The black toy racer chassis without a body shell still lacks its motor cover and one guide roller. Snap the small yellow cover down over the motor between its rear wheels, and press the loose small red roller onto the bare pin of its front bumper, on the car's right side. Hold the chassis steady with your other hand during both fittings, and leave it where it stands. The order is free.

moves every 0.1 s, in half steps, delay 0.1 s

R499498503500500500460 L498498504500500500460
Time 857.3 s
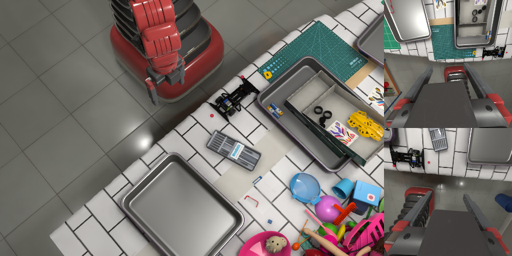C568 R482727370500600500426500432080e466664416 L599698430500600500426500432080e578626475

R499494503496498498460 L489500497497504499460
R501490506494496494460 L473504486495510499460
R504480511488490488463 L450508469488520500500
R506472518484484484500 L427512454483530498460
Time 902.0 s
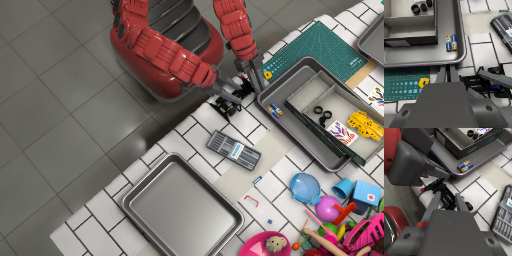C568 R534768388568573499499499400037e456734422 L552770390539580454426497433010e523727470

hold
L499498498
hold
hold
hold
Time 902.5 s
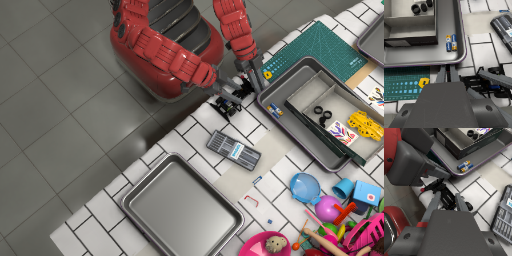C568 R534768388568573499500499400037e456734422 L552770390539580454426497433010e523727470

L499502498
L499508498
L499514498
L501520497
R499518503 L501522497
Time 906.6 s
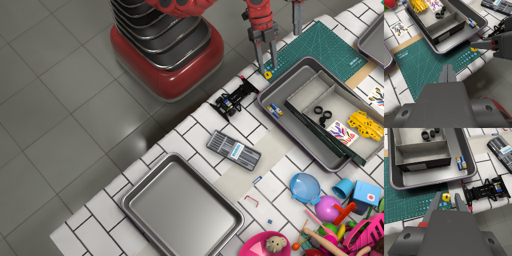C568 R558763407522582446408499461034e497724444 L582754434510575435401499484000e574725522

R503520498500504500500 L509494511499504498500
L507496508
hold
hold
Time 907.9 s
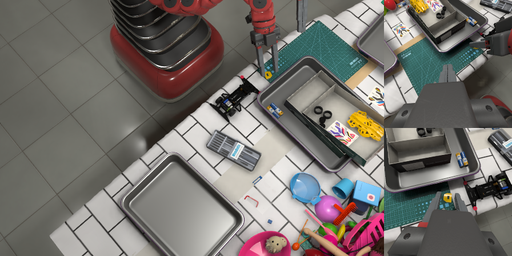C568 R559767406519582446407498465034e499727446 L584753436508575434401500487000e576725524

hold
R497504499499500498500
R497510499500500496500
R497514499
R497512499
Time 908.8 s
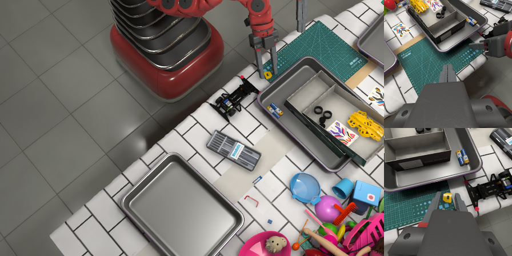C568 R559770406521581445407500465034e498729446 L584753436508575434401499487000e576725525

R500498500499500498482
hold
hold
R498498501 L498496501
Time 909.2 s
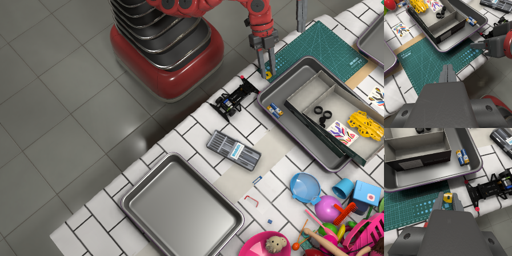C568 R559770406521581445406500465021e498729446 L584753436508575434401499487000e576725525

hold
R498498501500500500494
hold
hold
L498498501
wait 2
R491484501498496501500 L483502487e494498490
R482468497499492503500 L463506468e483498475
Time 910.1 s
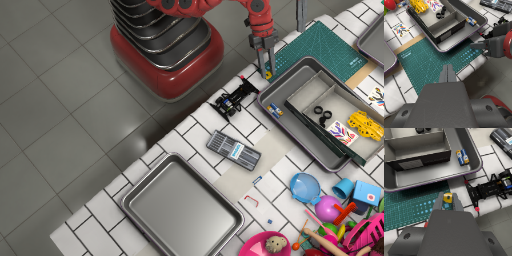C568 R559770406521581445407500464021e498730446 L584753436508575434401499487000e576725524

R461454485498484504500 L436510442498502501500
R442450469499480505500 L416510424
R427454454499476505500 L402512411
R419460445499476505500 L395512408
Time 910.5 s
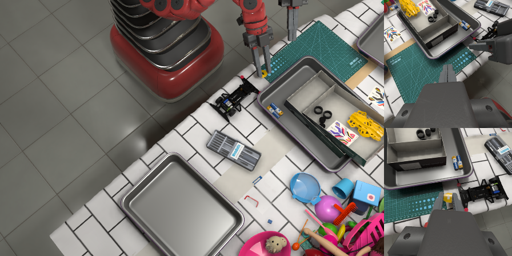C568 R553764404524581446410498457021e493727442 L575755427507575434401499488000e572726518

R414470439497476506500 L392510406499500498500
R414478436496478505500 L390510407
R414488432496478505500e400488459 L389512405
R417496433498478504500 L393516407
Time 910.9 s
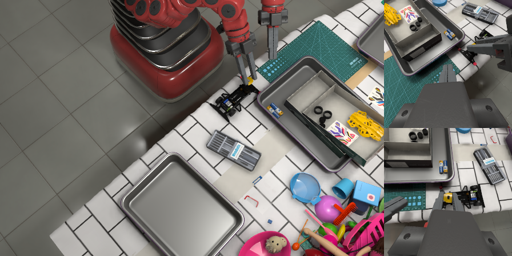C568 R540759394529581448416495446021e478724434 L558757412507575434401499488000e562727503

R426504437499478505500e416502475 L406522414
R441510446498478504500e433514484 L417524426
R455516459498482504500e456522491 L441526442499500498500
R471518470497484502500 L457524458
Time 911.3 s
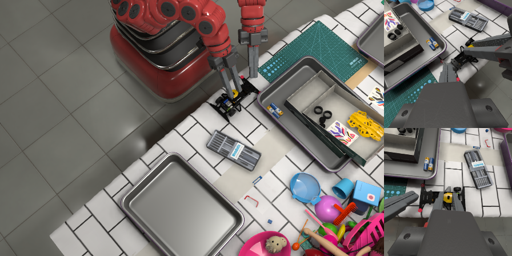C568 R529760384533581451423492436021e464724429 L544761398507575434401499488000e548729490

R483516480 L475522473
R490516487 L485520483
R496512493 L492516491
R499508498 L497512495
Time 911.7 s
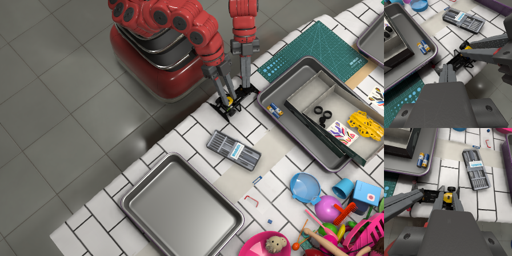C568 R526763380535581452427491432021e460726429 L539765393508574434401500488000e541731485

L501508497
R501500502
hold
hold
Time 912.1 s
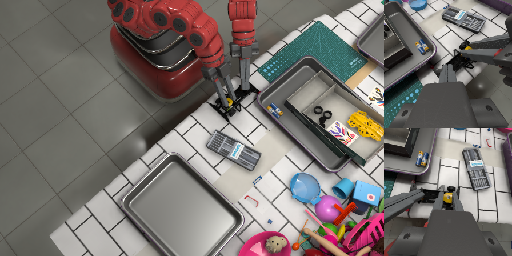C568 R526764380535581452427491432021e460727429 L539766392508574434401500488000e540732484

hold
hold
hold
R501496502 L500496504
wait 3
L501498502
L501502502
L501506502
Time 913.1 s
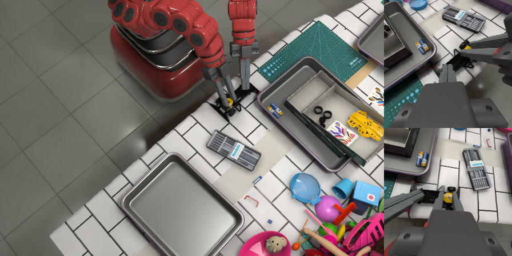C568 R526764380535581452427491432021e460727429 L539766393508574434401500488000e540732485

L501510502
L500512500
L500514500
R501498502
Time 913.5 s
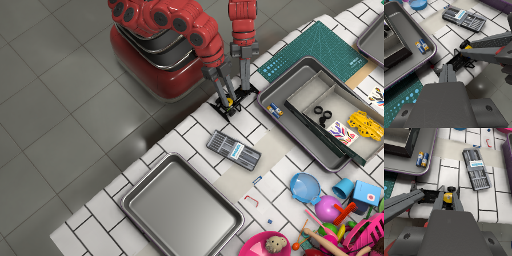C568 R526764380535581452427491432021e460727429 L539767393508574433401500488000e540732485

R501498502501500502500 L500512500
hold
hold
hold
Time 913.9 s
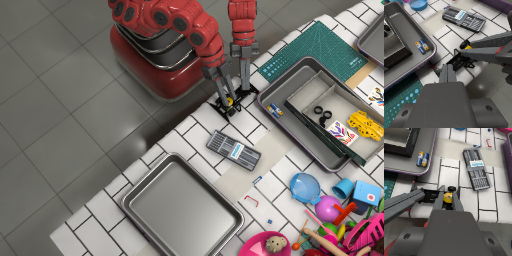C568 R526764380534581452427491432021e460727429 L539767393508573433401500488000e540733485

R502504499
R502508499
R502508499 L499510503
R500506500
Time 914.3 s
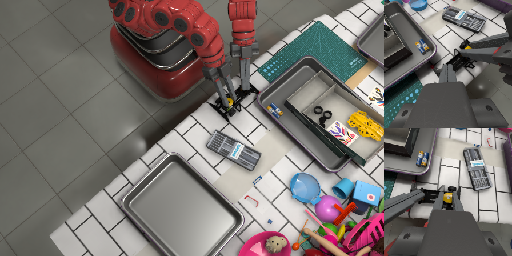C568 R527765380534581452427491432021e461727429 L539767393508573433401500488000e540733485

hold
R498502501 L499508503
R497500499503500498500
R500500500506500494500
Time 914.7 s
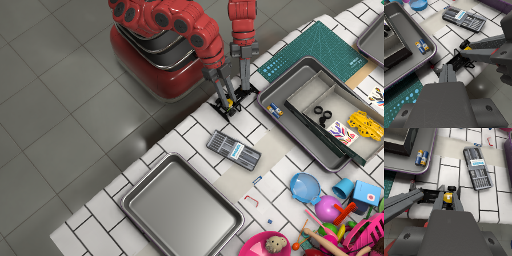C568 R526766380534581452427491432021e460728430 L539767393508573433401500488000e540733485

R500500500508500493500
R498500501507500492500
R498500501506500494500
hold
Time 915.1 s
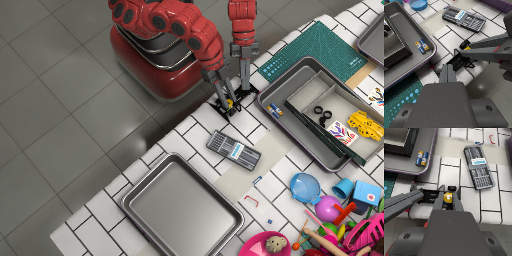C568 R526766380537581455427496432021e459728429 L539767393508574433401500488000e540733485

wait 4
R500500500
R500502500
hold
hold
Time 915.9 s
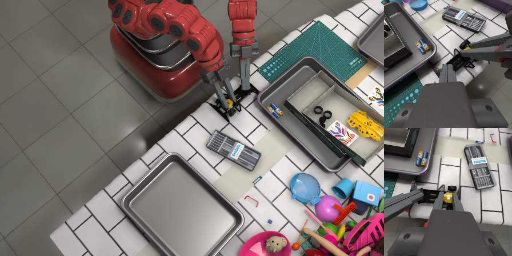C568 R526766380538582456427497432021e459729429 L539767393508574433401500488000e540733485

R500504500
R500508500
R500512500 L500510500
hold
R500514500
hold
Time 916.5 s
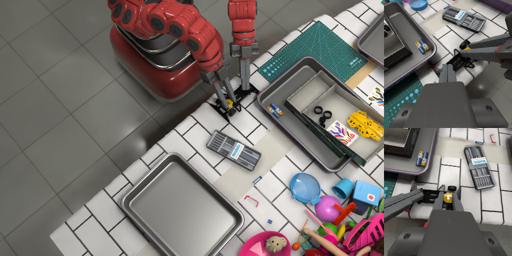C568 R526766380538581456427497432021e459729429 L539767393508573433401500488000e540733485

R500514500
hold
hold
R500504500
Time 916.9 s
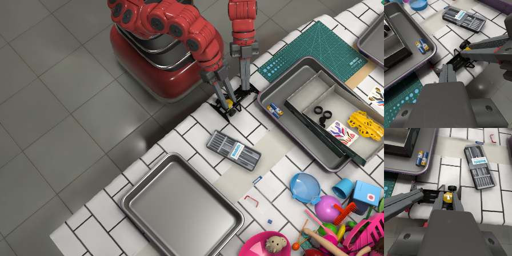C568 R526767380538581456427497432021e459730429 L539767393508573433401500488000e540733485

R500498500
hold
R498496501500500500510
R498498501500500500506
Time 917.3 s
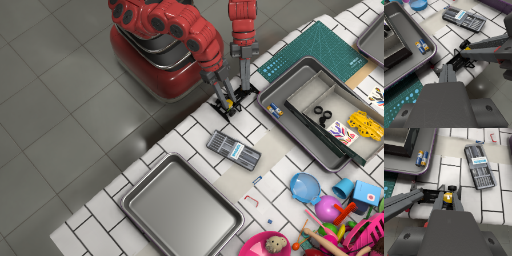C568 R526767380538582456427497432021e459729429 L539767393508574433401500488000e540733485

hold
hold
R500498500
hold
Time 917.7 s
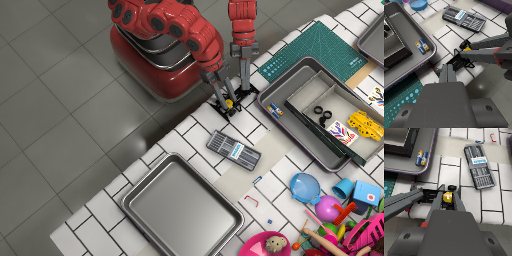C568 R526766380538582456427497432027e459729429 L539767393508574433401500488000e540733485

R500496500 L499508503
R501490502 L499502503
R499482503 L499492503
R496468505 L498478508
R486456508500500500533 L497460518500500500540
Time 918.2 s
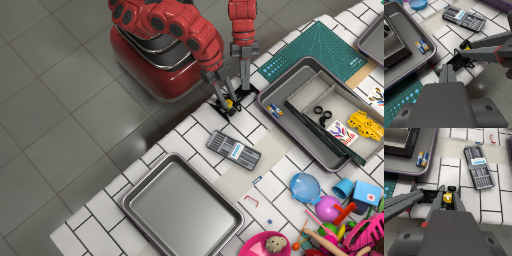C568 R526765380538582456427497432027e459729429 L539767393508574433401500488000e540732485

R468440512e467456487 L496440537500500500540
R447432517e446446487 L494428557500500500540
R427430517e428444491 L492424574500500500540
R418436518e416440496 L491430584500500500530
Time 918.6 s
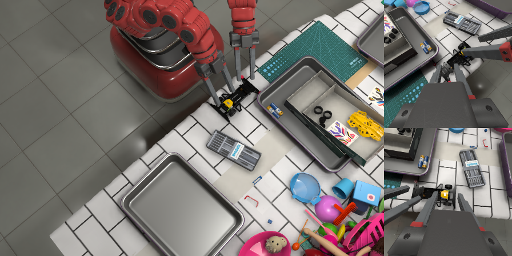C568 R521756381538581456427497432057e455723427 L538758398508574433401500488037e543729487

R420446514e420448498 L491440579e540466541
R432456514 L494450569e539462535
R449464511 L495460554e533460529
R463472508 L495470540e525468520
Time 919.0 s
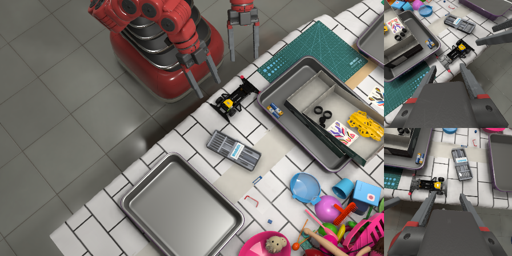C568 R509748383538581456427497432060e442715426 L537749410508574433401500487060e549724493

R478480506 L498482524
L498490513
hold
hold
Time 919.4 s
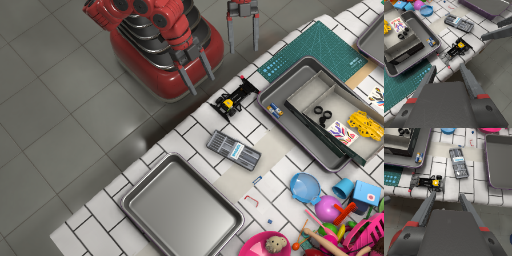C568 R506745384538581456427497432060e438713426 L537746413508574433401500488060e552720496

hold
hold
hold
hold
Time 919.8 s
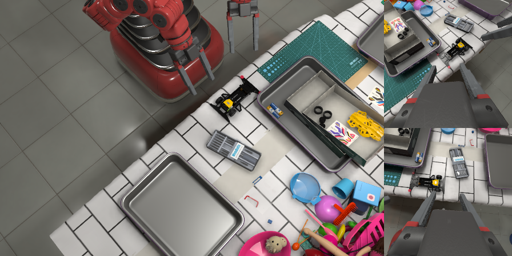C568 R505745384538582456427498432060e438713426 L537746414508574433401500488060e553720496

hold
hold
hold
hold
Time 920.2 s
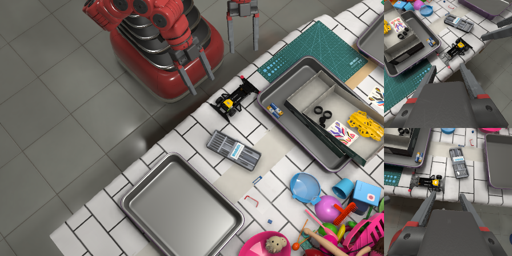C568 R505745384538582456427497432060e438713426 L537746414508574433401500488060e553720496

done
